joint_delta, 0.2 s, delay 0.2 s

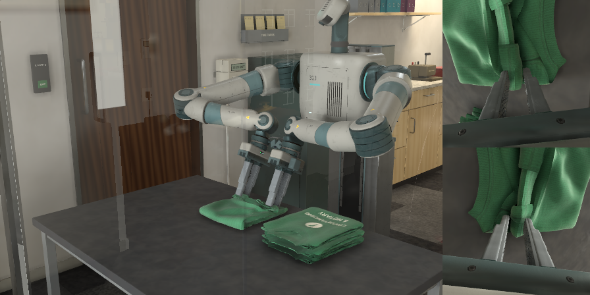R joints 79 25 -103 134 45 -94 22, 492 -67 39, 45 0 -89, 89 -1 45, 26. L joints 78 26 -102 134 44 -95 20, 494 75 39, 45 0 -89, -89 0 -45, 25. Torso joints 665. Base. Camera 1669 1144 610, -65 -73 -23, -74 67 -2

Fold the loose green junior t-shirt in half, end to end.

R517513528452609553441514 L519510525450610550445516 B500500500
